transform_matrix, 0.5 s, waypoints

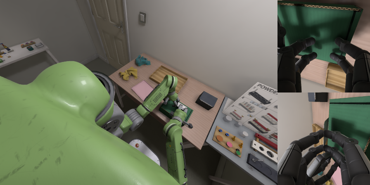R 494 -2 147, 88 5 -46, -46 -4 -89, 0, tips 19 -5 147, 18 6 147, -18 5 146, -18 -7 146. L 518 83 103, 18 -25 -95, -3 96 -26, 40, tips 18 30 148, 18 -25 146, -18 -23 147, -18 22 146. Base. Camera 85 47 762, 42 37 -83, 66 -75 0
right matrix: 0.065 -0.462 0.884 0.494 -0.998 -0.039 0.053 -0.002 0.010 -0.886 -0.464 0.147; gripper: 0.000; thumb: 0.019 -0.005 0.147; index: 0.018 0.006 0.147; middle: -0.018 0.005 0.146; ring: -0.018 -0.007 0.146
left matrix: -0.982 -0.030 0.184 0.518 -0.076 0.965 -0.251 0.083 -0.170 -0.261 -0.950 0.103; gripper: 0.040; thumb: 0.018 0.030 0.148; index: 0.018 -0.025 0.146; middle: -0.018 -0.023 0.147; ring: -0.018 0.022 0.146
base: 0.000 0.000 0.000

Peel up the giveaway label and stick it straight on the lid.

right matrix: 0.096 -0.464 0.881 0.484 -0.994 -0.093 0.060 -0.002 0.054 -0.881 -0.470 0.124; thumb: 0.019 0.006 0.141; index: 0.018 -0.011 0.138; middle: -0.018 -0.010 0.139; ring: -0.018 0.008 0.139
left matrix: -0.988 -0.050 0.149 0.557 -0.070 0.988 -0.135 0.054 -0.140 -0.144 -0.980 0.130; gripper: 0.034; thumb: 0.018 0.025 0.147; middle: -0.018 -0.024 0.147; ring: -0.018 0.024 0.146
